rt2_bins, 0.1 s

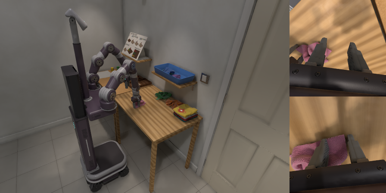R 414 -20 14, 6 4 -100, -100 0 -6, 43. L 421 192 155, 2 -3 -100, 71 71 -1, 47. Base. Camera -288 -1237 951, 48 72 -50, 84 -54 2

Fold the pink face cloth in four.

0 128 128 128 128 128 128 152 128 128 128 128 128 128 127 128 128 128
